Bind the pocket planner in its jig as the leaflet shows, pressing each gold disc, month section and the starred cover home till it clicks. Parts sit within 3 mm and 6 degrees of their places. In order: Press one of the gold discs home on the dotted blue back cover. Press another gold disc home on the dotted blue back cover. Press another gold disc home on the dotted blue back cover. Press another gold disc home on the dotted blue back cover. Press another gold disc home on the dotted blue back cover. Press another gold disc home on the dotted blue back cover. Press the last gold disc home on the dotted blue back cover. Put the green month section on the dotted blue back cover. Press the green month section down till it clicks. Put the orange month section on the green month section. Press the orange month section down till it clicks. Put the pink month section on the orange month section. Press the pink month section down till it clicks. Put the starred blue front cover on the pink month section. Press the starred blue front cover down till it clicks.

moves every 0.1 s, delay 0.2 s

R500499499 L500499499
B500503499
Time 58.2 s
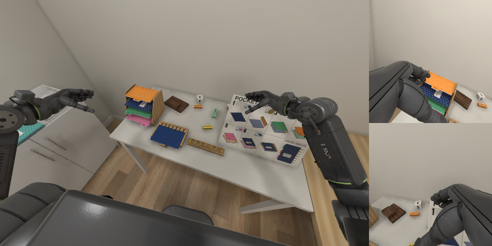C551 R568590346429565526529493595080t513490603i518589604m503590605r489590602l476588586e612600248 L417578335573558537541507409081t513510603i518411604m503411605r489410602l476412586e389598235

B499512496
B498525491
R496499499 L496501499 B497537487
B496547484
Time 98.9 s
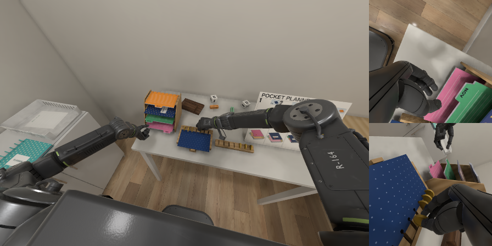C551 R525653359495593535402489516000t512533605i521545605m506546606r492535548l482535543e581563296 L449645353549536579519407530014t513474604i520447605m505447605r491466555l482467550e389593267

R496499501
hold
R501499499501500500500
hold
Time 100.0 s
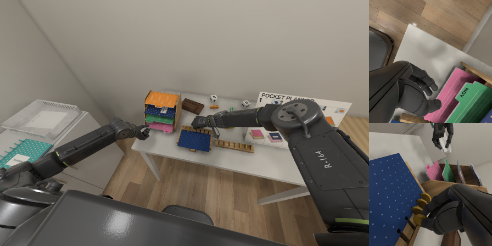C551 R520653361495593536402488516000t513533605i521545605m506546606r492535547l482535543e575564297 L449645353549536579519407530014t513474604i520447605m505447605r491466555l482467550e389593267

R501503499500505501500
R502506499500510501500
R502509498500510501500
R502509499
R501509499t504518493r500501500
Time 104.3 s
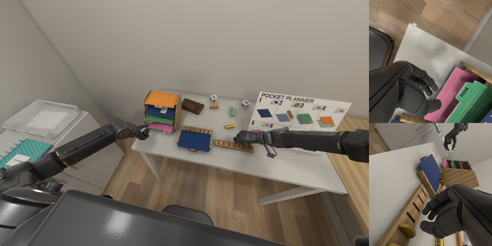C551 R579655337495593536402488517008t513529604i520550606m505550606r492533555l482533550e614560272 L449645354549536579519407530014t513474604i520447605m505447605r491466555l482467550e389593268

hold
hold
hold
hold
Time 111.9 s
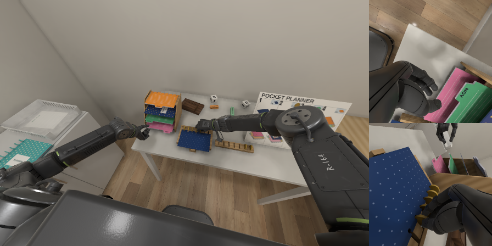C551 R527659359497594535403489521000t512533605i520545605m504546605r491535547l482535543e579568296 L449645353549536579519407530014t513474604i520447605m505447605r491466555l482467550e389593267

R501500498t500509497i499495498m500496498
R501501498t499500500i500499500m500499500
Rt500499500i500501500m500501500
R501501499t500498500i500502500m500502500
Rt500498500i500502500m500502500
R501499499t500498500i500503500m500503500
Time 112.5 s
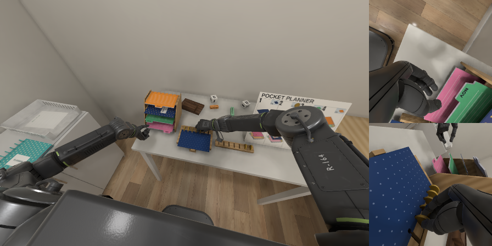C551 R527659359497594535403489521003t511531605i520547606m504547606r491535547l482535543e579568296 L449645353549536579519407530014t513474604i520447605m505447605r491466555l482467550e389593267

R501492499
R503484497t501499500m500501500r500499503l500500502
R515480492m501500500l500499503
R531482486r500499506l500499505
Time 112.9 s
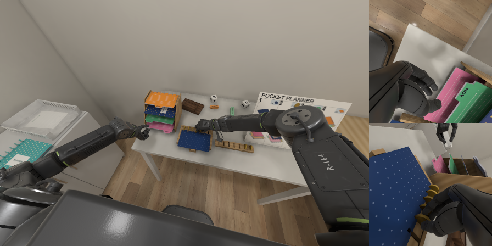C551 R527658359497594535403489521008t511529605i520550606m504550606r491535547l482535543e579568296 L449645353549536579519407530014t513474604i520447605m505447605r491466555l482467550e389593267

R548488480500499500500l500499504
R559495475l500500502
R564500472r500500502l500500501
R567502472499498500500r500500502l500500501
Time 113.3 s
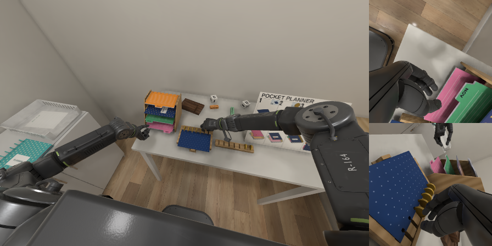C551 R536653356497593535403489521008t512529605i520550606m505550606r491534553l482533548e587562293 L449645353549536579519407530014t513474604i520447605m505447605r491466555l482467550e390593267

R567503472
R567503471499498501500
R567504471l501500501
R567503471
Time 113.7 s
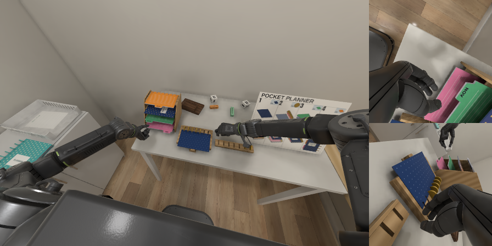C551 R557653347497594535402489519008t512529605i520550606m505550606r491534555l481534549e601560285 L449645353549536579519407530014t513474604i520447605m505447605r491466555l482467550e389593268

R563503473499499500500
R557502475l500499501
R548502479500499500500
R539502483500499500500
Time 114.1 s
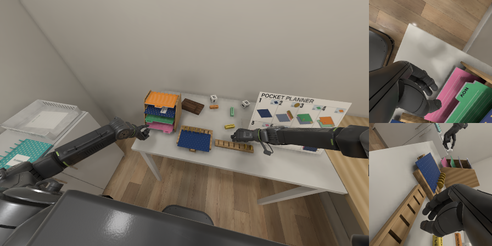C551 R577654339495594535402488518008t512529605i520550606m505550606r491534555l482533550e611559276 L449645353549536579519407530014t513474604i520447605m505447605r491466555l482467550e389593268

R526501488
hold
hold
hold
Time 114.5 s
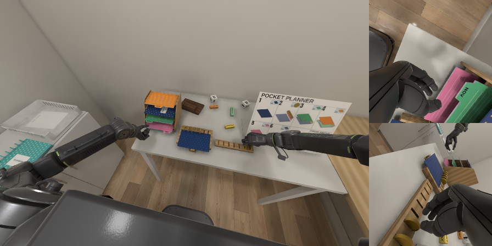C551 R589655334495594535402488517008t512529605i520550606m505550606r491534555l482533550e616560270 L449645354549536579519407530014t513474604i520447605m505447605r491466555l482467550e389593268

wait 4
R499499500
hold
hold
hold
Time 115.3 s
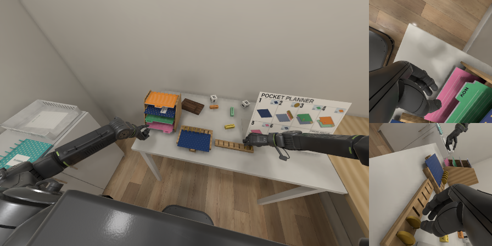C551 R590655334495594534402488517008t512529605i520550606m505550606r491534555l482533550e616560269 L449645354549536579519407530014t513474604i520447605m505447605r491466555l482467550e389593268

R500505499t500498500i500501500m500502500
R500510498
R500514498
R499514498
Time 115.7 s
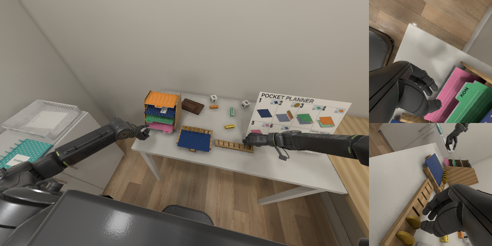C551 R590656334495594534402488517010t512528605i520551606m505551606r491534555l482533550e616560270 L449645354549536579519407530014t513474604i520447605m505447605r491466555l482467550e389593268

hold
R500505499
R500501499
hold
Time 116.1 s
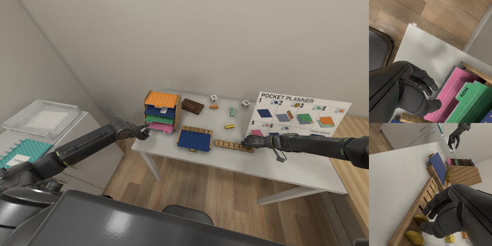C551 R589660334495594534402488517012t512527605i520551606m505552606r491534555l482533550e615563270 L449645353549536579519407530014t513474604i520447605m505447605r491466555l482467550e389593268

hold
Rt500504500i500496500m500496500
R500499499t500507500i500494500m500494500
Ri500494500
Rt500506499i500493499m500494499
Rt501504499i499497499m500498499
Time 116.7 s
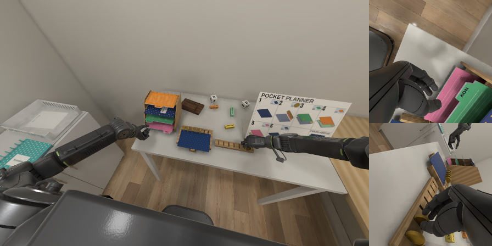C551 R590660334495594534402488517006t512530605i520548606m505549606r491534555l482533550e615564270 L449645353549536579519407530014t513474604i520447605m505447605r491466555l482467550e389593268

R500499499t501511496i498495498m500495497r500500499l501500498
Rt502517493i498493497m499493496r500500497
Rt502519492i498491496m499492496
Rl501500498
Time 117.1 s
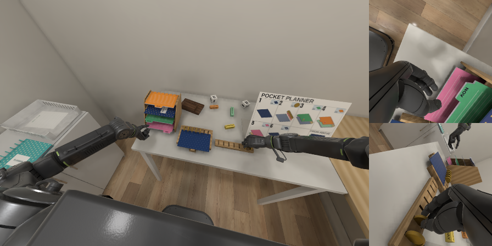C551 R590660334495594534402488517002t512532605i520546606m505546606r491534555l482533550e615564270 L449645354549536579519407530014t513474604i520447605m505447605r491466555l482467550e389593268

Rr500500498l501500498
Rr500500498
Rr500500498l500500498
hold
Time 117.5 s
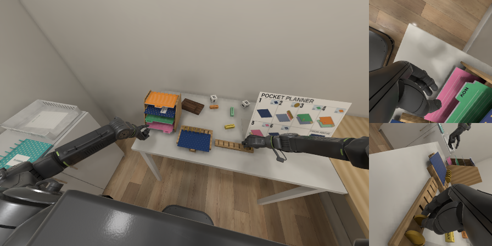C551 R590660334495594534402488517000t512533604i520545606m505546605r492534552l483533547e615564270 L449645353549536579519407530014t513474604i520447605m505447605r491466555l482467550e389593268

Rr500500498l500500498
R500498499
R500492499
R499485500r500501498l500501499
R491477503
R481474507
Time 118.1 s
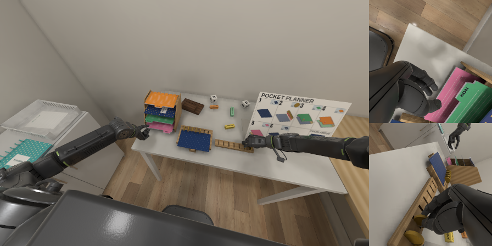C551 R590659334495594534402488517000t512533604i520545606m505546605r492533549l482533545e615563270 L449645353549536579519407530014t513474604i520447605m505447605r491466555l482467550e389593268

R465480514
R452489520
R442497525t503517493r500501499l500501499
R438500526
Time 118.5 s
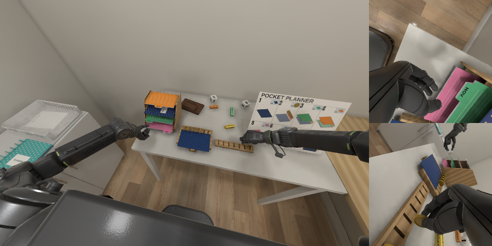C551 R583652337495594534402489517000t512533604i520545605m505546605r492534548l482534544e615558271 L449645354549536579519407530014t513474604i520447605m505447605r491466555l482467550e389593268

R436501526
R436501526
R436502526
R437502526
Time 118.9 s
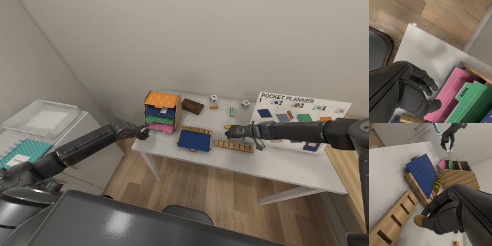C551 R566652344495594534402489517000t512533604i520545605m505546605r492535547l482535543e607558280 L449645353549536579519407530014t513474604i520447605m505447605r491466555l482467550e389593268

R441502524
R446501522
R455500519
R464500515
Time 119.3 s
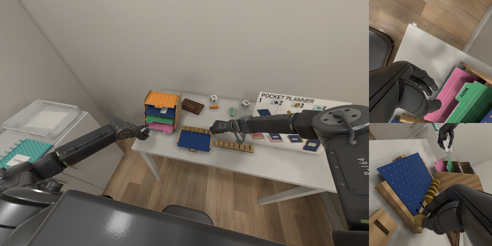C551 R544653353495594534402489517000t512533604i520545605m505546605r492535547l482535543e595561289 L449645353549536579519407530014t513474604i520447605m505447605r491466555l482467550e389593267

R477500509
R488500504
hold
hold
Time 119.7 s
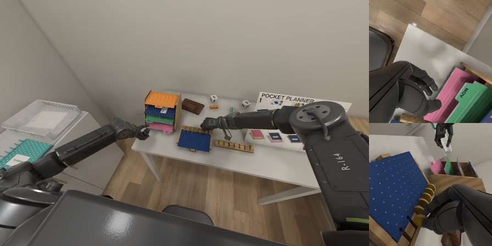C551 R534654358495594534402489517000t512533604i520545605m505546605r492535547l482535543e584563294 L449645353549536579519407530014t513474604i520447605m505447605r491466555l482467550e389593267

hold
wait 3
R502499498
hold
hold
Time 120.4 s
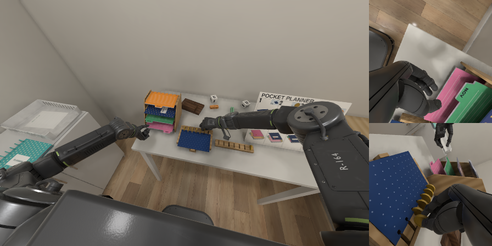C551 R532654358495594534402489517000t512533604i520545605m505546605r492535547l482535543e584563294 L449645353549536579519407530014t513474604i520447605m505447605r491466555l482467550e389593267

hold
hold
R501503499500504501500
R501507499501507502500e501509499
R501510499
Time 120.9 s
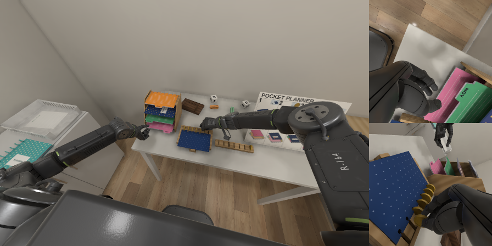C551 R533654358495594534402489517000t512533604i520545605m505546605r492535547l482535543e584563294 L449645353549536579519407530014t513474604i520447605m505447605r491466555l482467550e389593267

R501511498501504502500
R501510498
R501509499
R501508499
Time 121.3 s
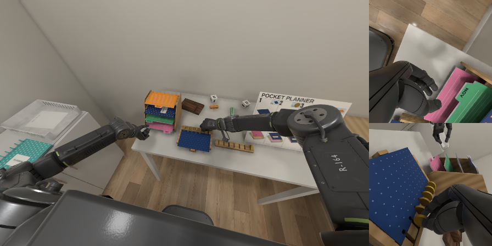C551 R533656358495593535403487523000t512533604i520545605m505546605r492535547l482535543e584566294 L449645353549536579519407530014t513474604i520447605m505447605r491466555l482467550e389593267

R501507499
hold
hold
R501500499
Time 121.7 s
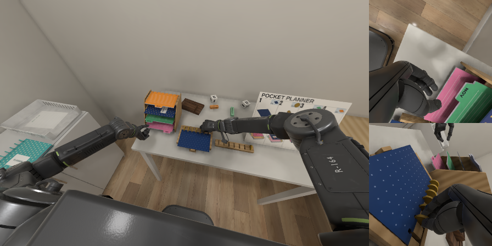C551 R533659359495593535404486523000t512533604i520545605m505546605r492535547l482535543e584568294 L449645353549536579519407530014t513474604i520447605m505447605r491466555l482467550e389593267

R501497499
hold
R501497499
hold
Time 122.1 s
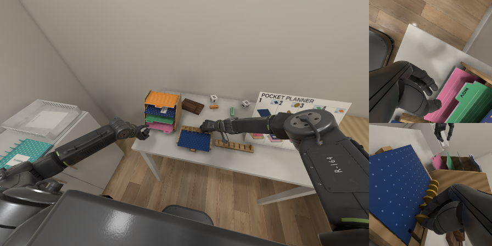C551 R533659359495593535404486523000t512533604i520545605m505546605r492535547l482535543e584569294 L449645354549536579519407530014t513474604i520447605m505447605r491466555l482467550e389593268

hold
hold
hold
R501500498t501509497i499495498m500496498
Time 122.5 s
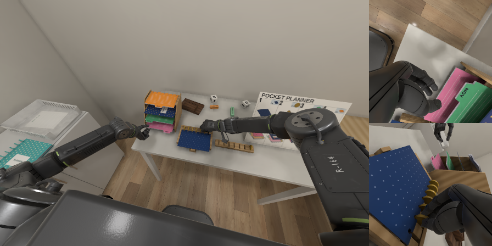C551 R533658359495593535404486523000t512533604i520545605m505546605r492535547l482535543e584568294 L449645353549536579519407530014t513474604i520447605m505447605r491466555l482467550e389593267

R501501498t499500500i500499500m500499500
Rt500499500i500501500m500501500
Rt500498500i500502500m500502500
Rt500498500i500502500m500502500
R500499499t500498500i500503500m500503500
R500492499
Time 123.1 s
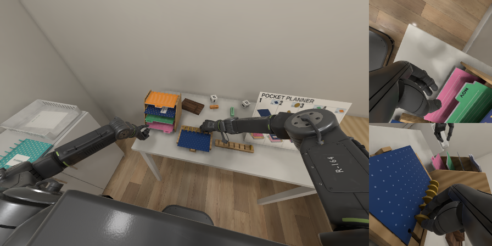C551 R533659358495593535404486523004t512531605i520547606m505548606r492535547l482535543e584568294 L449645353549536579519407530014t513474604i520447605m505447605r491466555l482467550e389593268

R503484498m500501500r500500501l500500501
R516481492t501499500r500499505l501498502
R533483486499499500500r500499504l500499504
R549489479l500499503
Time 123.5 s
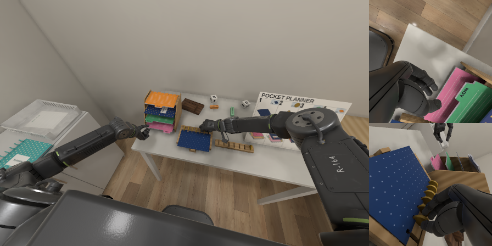C551 R533657358495593535404486523008t512529605i520550606m505551606r492535547l482535543e585567293 L449645353549536579519407530014t513474604i520447605m505447605r491466555l482467550e389593267

R560495475499498499500r500500502
R565499472l500500501
R568502471499498499500r500500502l500500501
R568503471499498500500l500500501
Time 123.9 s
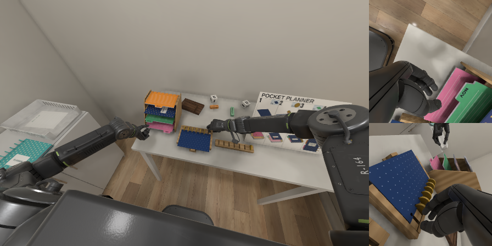C551 R543653354495594535404486523009t512529605i520550606m505551606r492534551l482533546e595561289 L449645353549536579519407530014t513474604i520447605m505447605r491466555l482467550e389593267

R568503470499497500500r500500502l500500501
R568503471r500500502l501500503
R567503471499498499500
R563503473499498499500
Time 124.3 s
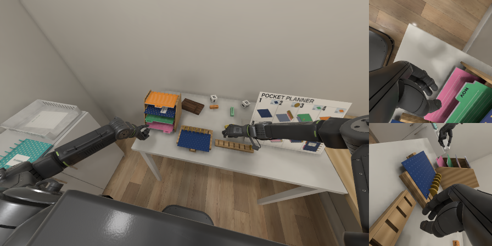C551 R566653345495594534403487520009t512529605i520550606m505551606r492534553l482533548e606559281 L449645353549536579519407530014t513474604i520447605m505447605r491466555l482467550e389593268

R558503475499498499500
R550503479
R540503483500499500500
R526502489
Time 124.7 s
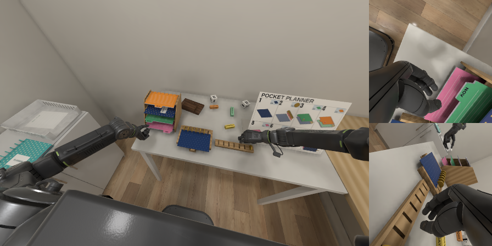C551 R587654337494594534402488518009t512529605i520550606m505551606r492534555l482533550e614559273 L449645353549536579519407530014t513474604i520447605m505447605r491466555l482467550e389593268

hold
hold
hold
R500500499
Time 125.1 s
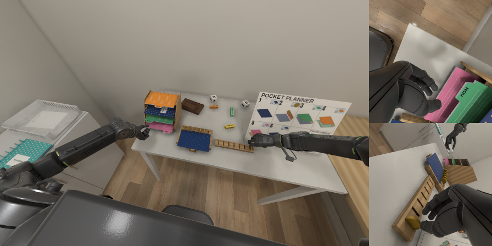C551 R597655333494594534402488517009t512529605i520550606m505551606r492534555l482533550e617560269 L448645354549536579519407530014t513474604i520447605m505447605r491466555l482467550e389593268

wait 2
R500503498t500498500i499501500m500501500
R499507497499499499500
R499510497
R500511498
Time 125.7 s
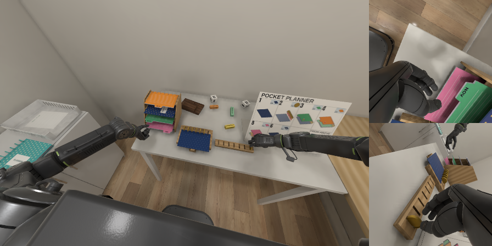C551 R597656332494594534402488517009t512528605i520550606m505551606r492534555l482533550e617561269 L449645354549536579519407530014t513474604i520447605m505447605r491466555l482467550e389593268

R500508499
hold
hold
hold
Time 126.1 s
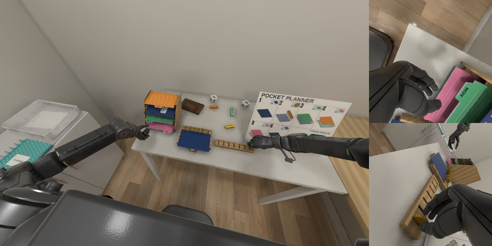C551 R597659332494594533402489516012t512527605i519551606m505551606r492534555l482533550e616563270 L449645353549536579519407530014t513474604i520447605m505447605r491466555l482467550e389593268

hold
hold
hold
R499499499
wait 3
Rt500504500i500496500m500496500
Rt500506500i500493500m500494500
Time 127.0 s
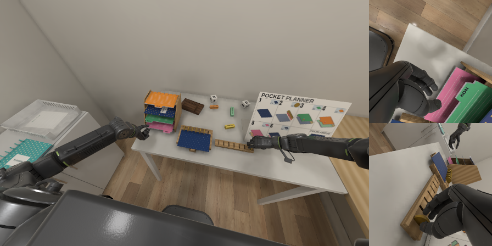C551 R597660332495594533402489516012t512527605i519551606m505551606r492534555l482533550e616563270 L449645354549536579519407530014t513474604i520447605m505447605r491466555l482467550e389593268

Rm500494499
Rt500506500i500493499m500494499
Rt501504499i500496499m500498499
Rt501511496i499494498m500496498r500500499l500500498
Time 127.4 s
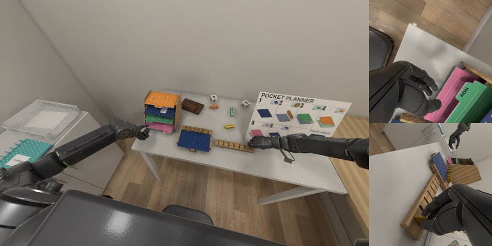C551 R597660332495594533402489516003t512531605i520546606m505546606r492534555l482533550e616563270 L449645354549536579519407530014t513474604i520447605m505447605r491466555l482467550e389593268

Rt502517493i498492496m500494496r500500497
Rt502518492i498491496m499493496
Rt502518493i497490496m499492496l500500498
Rr500500498
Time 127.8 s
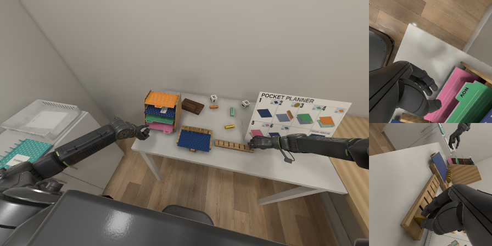C551 R597660332495594533402489516000t513532605i520545606m506546605r492534553l482533549e616563270 L449645353549536579519407530014t513474604i520447605m505447605r491466555l482467550e389593268

R500498499501500500500r500500498l501500498
R500492499504500499500r500500498l501500498
R498485499507500499500
R490477501509500498500r499500498l500500498
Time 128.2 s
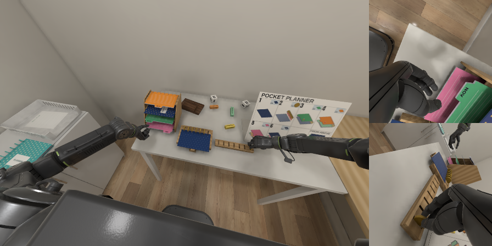C551 R597659332495594533402489516000t512532605i519545606m505545605r492534551l483533547e616563270 L449645353549536579519407530014t513474604i520447605m505447605r491466555l482467550e389593268

R479475505510500498500
R463480513
R449489520502500500500r500501499l500501499
R441497525498500501500
